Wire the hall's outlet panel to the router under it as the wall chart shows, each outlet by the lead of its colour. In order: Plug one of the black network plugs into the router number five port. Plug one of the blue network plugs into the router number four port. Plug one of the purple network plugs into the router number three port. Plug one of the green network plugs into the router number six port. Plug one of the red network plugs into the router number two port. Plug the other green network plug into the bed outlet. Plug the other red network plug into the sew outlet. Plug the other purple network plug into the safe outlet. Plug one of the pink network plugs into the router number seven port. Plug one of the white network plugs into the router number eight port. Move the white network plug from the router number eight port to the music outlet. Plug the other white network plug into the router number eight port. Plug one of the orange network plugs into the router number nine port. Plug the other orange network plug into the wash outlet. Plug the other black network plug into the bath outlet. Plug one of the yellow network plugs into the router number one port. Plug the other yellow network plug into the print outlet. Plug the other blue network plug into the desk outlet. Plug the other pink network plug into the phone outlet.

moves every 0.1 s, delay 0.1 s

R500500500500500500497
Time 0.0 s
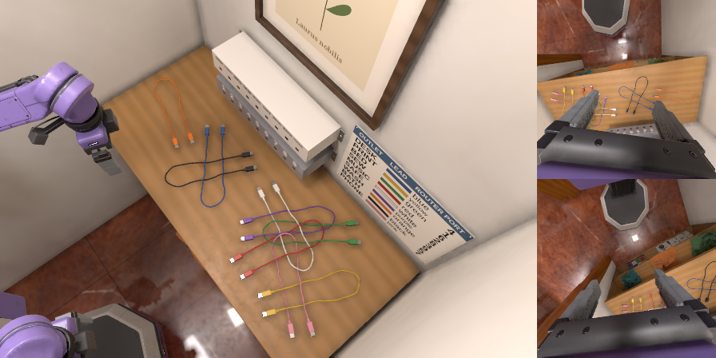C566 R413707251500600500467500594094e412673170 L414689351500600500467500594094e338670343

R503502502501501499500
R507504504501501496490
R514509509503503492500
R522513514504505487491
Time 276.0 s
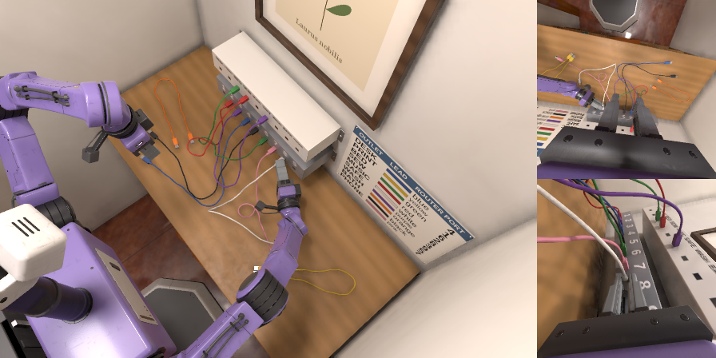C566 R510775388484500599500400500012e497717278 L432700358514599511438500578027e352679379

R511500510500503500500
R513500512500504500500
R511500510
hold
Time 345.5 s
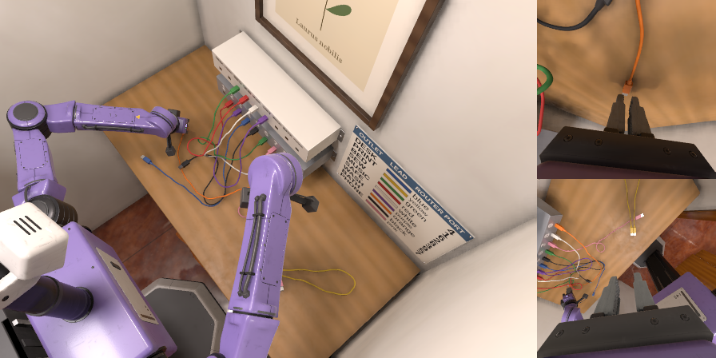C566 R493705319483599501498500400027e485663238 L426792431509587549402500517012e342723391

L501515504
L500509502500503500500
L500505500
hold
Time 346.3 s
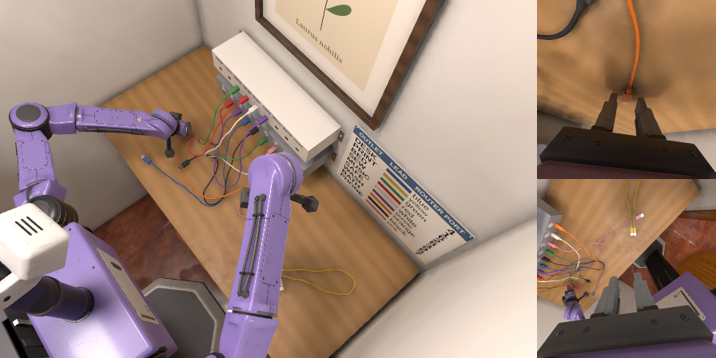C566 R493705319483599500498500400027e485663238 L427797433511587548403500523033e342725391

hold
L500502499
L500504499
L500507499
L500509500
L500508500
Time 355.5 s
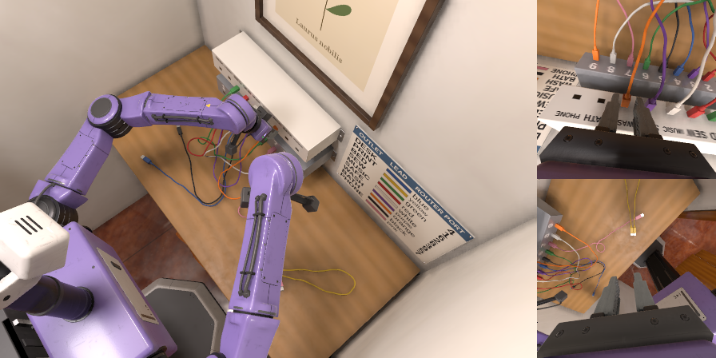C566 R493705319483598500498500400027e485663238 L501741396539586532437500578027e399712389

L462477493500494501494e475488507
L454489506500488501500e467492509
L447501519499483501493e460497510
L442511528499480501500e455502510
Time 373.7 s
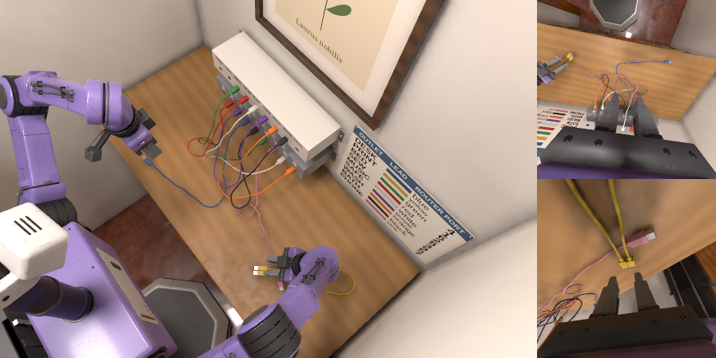C566 R501790307438577512480500402018e500685257 L432700359514598511438500578027e359686386

R503508503500492497493
R503510503500491496500
R502512503500492497500
R501514502
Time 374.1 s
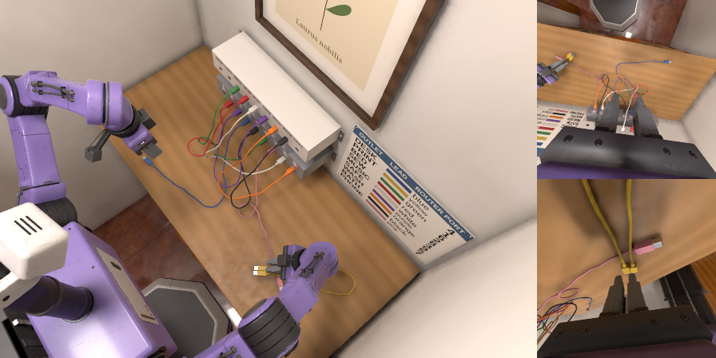C566 R502793308439579506490500401010e500687260 L433700359514598511438500578027e359686386

R501514501
R501515500
R500513500
R500511500
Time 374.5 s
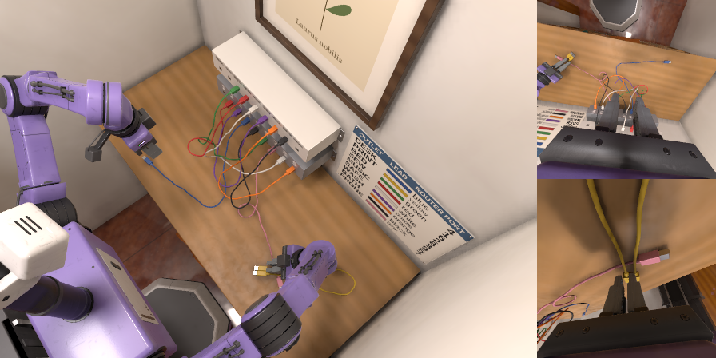C566 R502798309440580504493500400010e501691262 L433700359514598511438500578027e359686386

R500507500501500499506
R500504498
R499502496500500500516
R499501494
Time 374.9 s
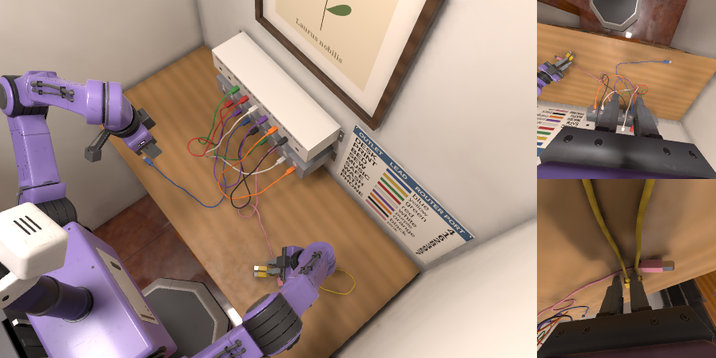C566 R502800308440580505493501400026e501693262 L432700359514598511438500578027e359686386

R499501494500500500500
R499500495
hold
R499500501
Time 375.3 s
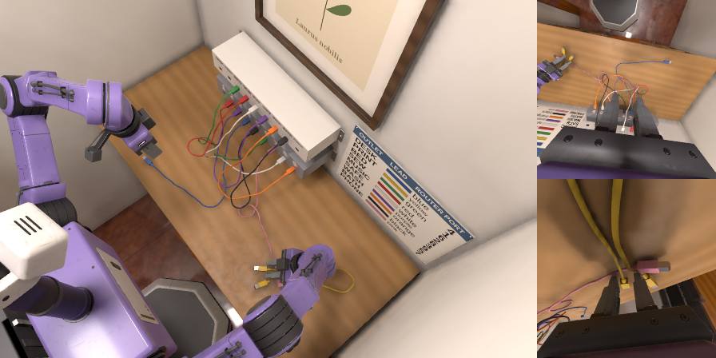C566 R502800307440580505492500400026e502692262 L432700359514598511438500578027e359686386

R499500504500500500497
R499499505
R499499505e497499505
hold
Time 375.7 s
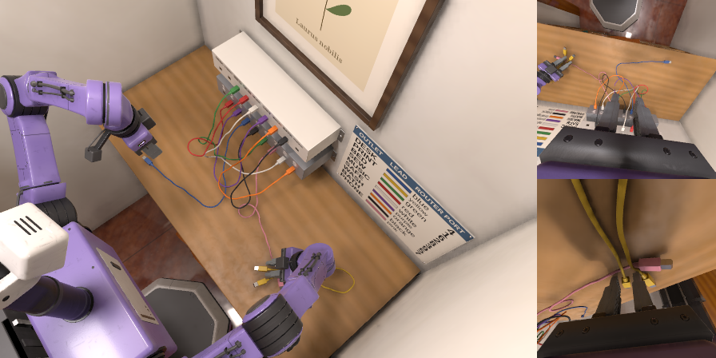C566 R501800308440580505493500400023e501692262 L432700359514598511438500578027e359686386

hold
hold
hold
R498500501
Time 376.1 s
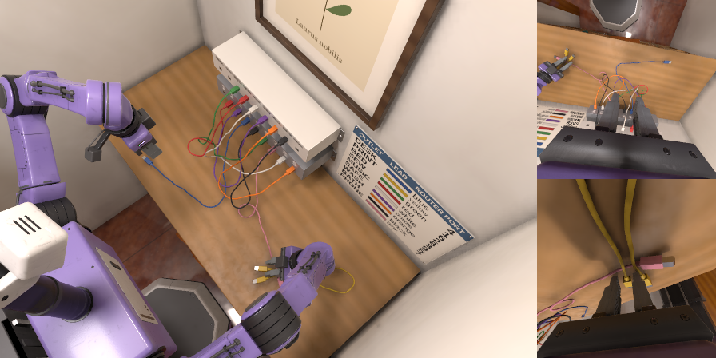C566 R501800308440580505492500400023e501692263 L432700359514598511438500578027e359686386

R496500501
R492500501
R490500500
R490501500
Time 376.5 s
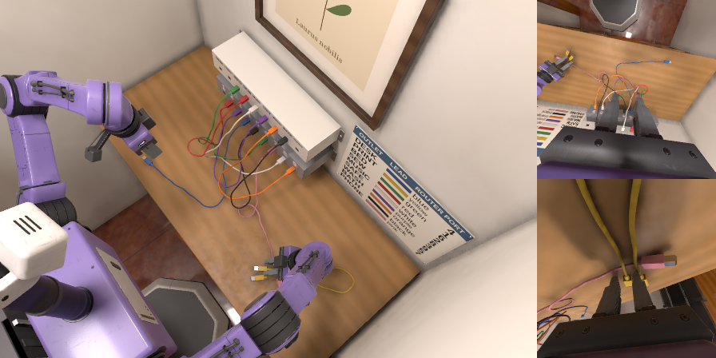C566 R500800309440580505492500400023e501691263 L432700359514599511438500578027e359686386

R493502500
R495503500
R498503500
hold
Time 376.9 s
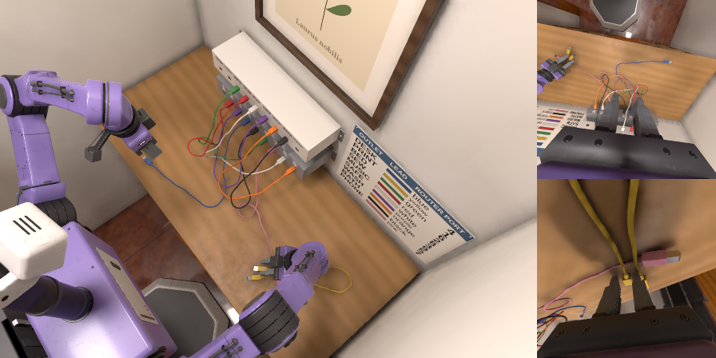C566 R497800309440580505492500400023e500690263 L432700359514598511438500578027e359686386

R499503499500500500476
hold
R499502500
hold
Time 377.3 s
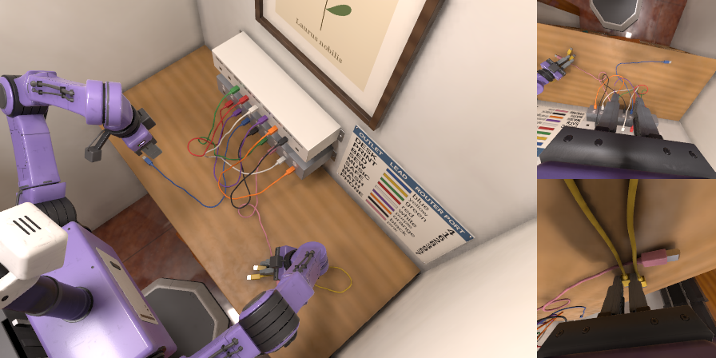C566 R497800309440580505493500400014e500691264 L432700359514598511438500578027e359686386

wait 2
R500499500
R500494500
R499484500
R498473501
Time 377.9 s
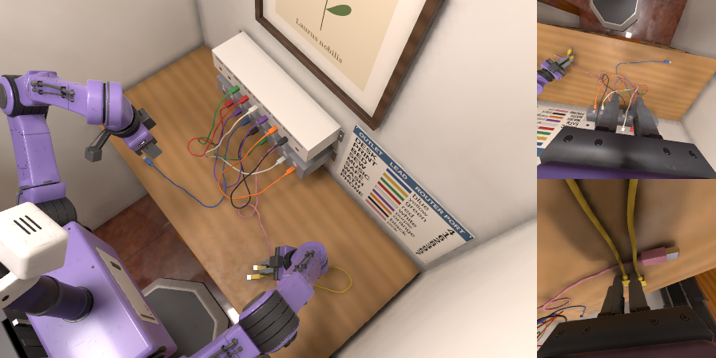C566 R497799309440580505492500400014e500690263 L433700359514599511438500578027e359686386

R492463504500503500500
R484458508500507501500e483469489
R473456514500512502500
R465458519500517502500
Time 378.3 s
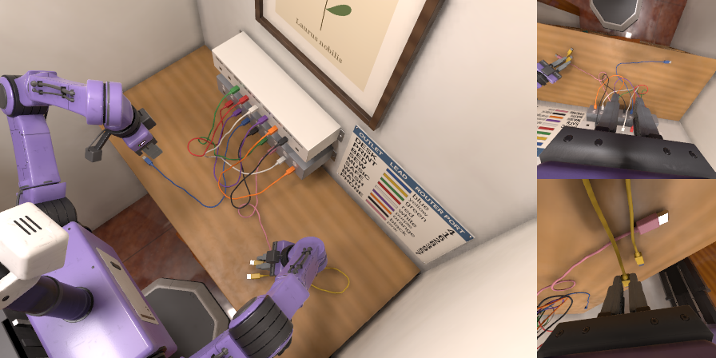C566 R494787311441580508487501401014e496682260 L433700359514599511438500578027e359686386

R464465523500520502500
R467473524500521501500
R474484524500522501500e482483495
R480492523500522501500e485488498
